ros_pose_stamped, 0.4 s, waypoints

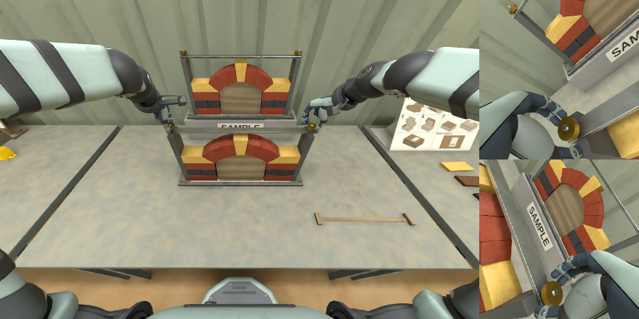R 562 -235 290, 0 0 -100, 92 39 0, 38, tips 13 14 104, 20 65 106, 5 65 105, -8 34 55. L 562 230 289, -1 0 -100, -96 -29 1, 38, tips 12 -14 104, 20 -65 105, 5 -65 105, -9 -34 55. Base. Head 0 48. Camera 133 -1 603, 67 0 -74, 0 -100 0
right_pose: {position: {x: 0.5619, y: -0.2348, z: 0.2900}, orientation: {x: 0.551, y: 0.835, z: 0.000, w: 0.003}}
right_gripper: {position: 0.0380}
right_thumb: {thumb_x: 0.0125, thumb_y: 0.0142, thumb_z: 0.1045}
right_index: {index_x: 0.0201, index_y: 0.0649, index_z: 0.1055}
right_middle: {middle_x: 0.0053, middle_y: 0.0648, middle_z: 0.1054}
right_ring: {ring_x: -0.0082, ring_y: 0.0340, ring_z: 0.0550}
left_pose: {position: {x: 0.5616, y: 0.2303, z: 0.2892}, orientation: {x: 0.804, y: -0.595, z: -0.002, w: 0.003}}
left_gripper: {position: 0.0378}
left_thumb: {thumb_x: 0.0124, thumb_y: -0.0145, thumb_z: 0.1040}
left_index: {index_x: 0.0203, index_y: -0.0648, index_z: 0.1048}
left_middle: {middle_x: 0.0054, middle_y: -0.0650, middle_z: 0.1051}
left_ring: {ring_x: -0.0087, ring_y: -0.0338, ring_z: 0.0554}
base: {forward: 0.0000, left: 0.0000, turn_left: 0.000}
head: {pan: -0.001, tilt: 0.836}

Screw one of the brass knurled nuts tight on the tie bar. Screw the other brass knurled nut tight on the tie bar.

right_pose: {position: {x: 0.5617, y: -0.2365, z: 0.2894}, orientation: {x: 0.169, y: 0.986, z: 0.002, w: 0.004}}
right_gripper: {position: 0.0274}
right_thumb: {thumb_x: 0.0125, thumb_y: 0.0188, thumb_z: 0.1045}
right_index: {index_x: 0.0201, index_y: 0.0579, index_z: 0.1056}
right_middle: {middle_x: 0.0052, middle_y: 0.0597, middle_z: 0.1054}
right_ring: {ring_x: -0.0082, ring_y: 0.0341, ring_z: 0.0543}
left_pose: {position: {x: 0.5616, y: 0.2283, z: 0.2892}, orientation: {x: 0.973, y: -0.230, z: -0.004, w: 0.000}}
left_gripper: {position: 0.0293}
left_thumb: {thumb_x: 0.0124, thumb_y: -0.0185, thumb_z: 0.1040}
left_index: {index_x: 0.0203, index_y: -0.0607, index_z: 0.1048}
left_middle: {middle_x: 0.0054, middle_y: -0.0594, middle_z: 0.1050}
left_ring: {ring_x: -0.0087, ring_y: -0.0339, ring_z: 0.0548}
base: {forward: 0.0000, left: -0.0002, turn_left: 0.000}
